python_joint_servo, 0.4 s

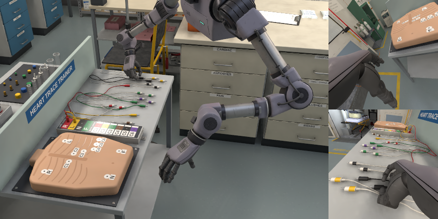R joints -18 51 61 104 -73 -77, 157 -524 9, -39 29 -88, 73 67 -11, 7, tips 16 31 107, 22 62 109, 5 43 73, -11 40 65, -27 38 59. L joints -34 37 124 15 -50 26, 328 383 140, 0 0 -100, -100 0 0, 96, tips 15 12 123, 26 -105 124, 5 -106 125, -16 -106 122, -40 -102 103. Torso joints 616. Base. Camera 736 1254 1044, -32 -77 -56, -92 39 -1
right.servo_j([-0.318, 0.889, 1.058, 1.815, -1.281, -1.351])
right.gripper.move(0.007)
right.move_thumb(0.016, 0.031, 0.107)
right.move_index(0.022, 0.062, 0.109)
right.move_middle(0.005, 0.043, 0.073)
right.move_ring(-0.011, 0.040, 0.065)
right.move_little(-0.027, 0.038, 0.059)
left.servo_j([-0.600, 0.652, 2.166, 0.256, -0.873, 0.460])
left.gripper.move(0.096)
left.move_thumb(0.015, 0.012, 0.123)
left.move_index(0.026, -0.105, 0.124)
left.move_middle(0.005, -0.106, 0.125)
left.move_ring(-0.016, -0.106, 0.122)
left.move_little(-0.040, -0.102, 0.103)
torso.move(0.616)
base.move(0.000, 0.000, 0.000)

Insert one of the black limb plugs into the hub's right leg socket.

right.servo_j([-0.264, 0.844, 0.975, 1.772, -1.297, -1.392])
right.gripper.move(0.008)
right.move_thumb(0.016, 0.030, 0.108)
right.move_index(0.022, 0.063, 0.109)
right.move_middle(0.005, 0.043, 0.074)
right.move_ring(-0.011, 0.040, 0.067)
right.move_little(-0.028, 0.037, 0.059)
left.servo_j([-0.602, 0.657, 2.166, 0.255, -0.871, 0.464])
